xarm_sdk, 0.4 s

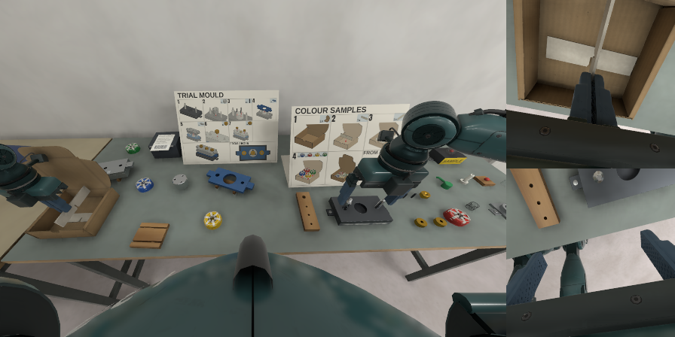R 347 -282 178, -1 -1 -100, -1 -100 1, 110. L 383 579 79, 1 1 -100, 4 -100 -1, 2. Base. Head 0 46. Camera 110 0 533, 70 0 -72, 0 -100 0
right.set_servo_cartesian([346.9, -282.0, 178.1, 179.7, 0.4, -0.4])
right.set_gripper_position(850)
left.set_servo_cartesian([383.4, 579.5, 78.6, -179.6, -0.6, 2.5])
left.set_gripper_position(17)
base.move(0.0, 0.0, 0.0)
head.move(-0.1, 45.9)

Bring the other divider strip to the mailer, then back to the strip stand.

left.set_servo_cartesian([384.1, 579.3, 69.3, -179.6, -0.5, 2.6])
left.set_gripper_position(27)
base.move(-0.1, -0.1, 0.0)
